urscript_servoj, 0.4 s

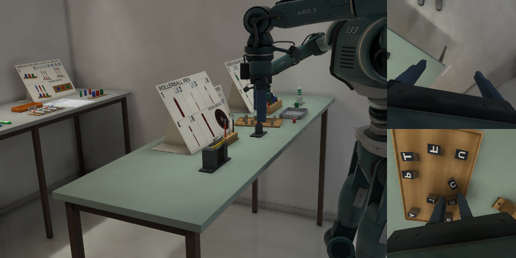R joints 48 82 -79 59 -78 61 -36, 328 -668 28, 0 0 -100, 17 -99 0, 27. L joints -26 118 25 101 114 -82 21, 419 407 306, 0 0 -100, 0 100 0, 110. Torso joints 493. Base. Camera 487 1412 543, 9 -96 -27, -100 -8 -4
servoj([0.8308, 1.4290, -1.3721, 1.0315, -1.3580, 1.0623, -0.6351]) # right
rq_move(193) # right
servoj([-0.4524, 2.0680, 0.4299, 1.7556, 1.9969, -1.4243, 0.3701]) # left
rq_move(0) # left
set_torso([0.493])
set_base([0.000, 0.000, 0.0000])

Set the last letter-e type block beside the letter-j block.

rq_move(255) # right
set_base([0.000, 0.000, -0.0001])
